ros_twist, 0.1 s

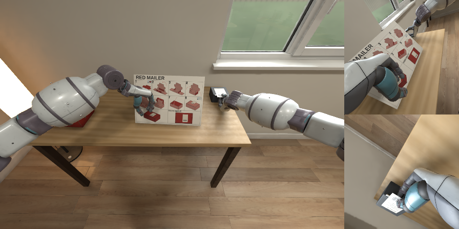R 991 -361 849, 100 -2 -8, -8 0 -100, 5, tips 22 41 153, 30 68 155, 6 65 154. L 753 143 935, -7 -3 -100, -71 71 3, 31, tips 21 -32 153, 30 -83 154, 5 -83 154. Base. Head 0 43. Camera 215 0 1409, 73 0 -68, 0 -100 0

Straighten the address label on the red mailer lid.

right_twist: {linear: {x: 0.000, y: 0.000, z: 0.000}, angular: {x: 0.00, y: 0.00, z: 0.00}}
right_gripper: {position: 0.002}
right_thumb: {thumb_x: 0.000, thumb_y: 0.039, thumb_z: -0.004}
right_index: {index_x: 0.000, index_y: 0.000, index_z: 0.000}
right_middle: {middle_x: 0.000, middle_y: -0.010, middle_z: -0.005}
left_twist: {linear: {x: 0.000, y: 0.000, z: 0.000}, angular: {x: 0.00, y: 0.00, z: 0.00}}
left_gripper: {position: 0.031}
left_thumb: {thumb_x: 0.000, thumb_y: 0.000, thumb_z: 0.000}
left_index: {index_x: 0.000, index_y: 0.000, index_z: 0.000}
left_middle: {middle_x: 0.000, middle_y: 0.000, middle_z: 0.000}
cmd_vel: {linear: {x: 0.000, y: 0.000}, angular: {z: 0.00}}
head: {pan: 0.00, tilt: 0.00}
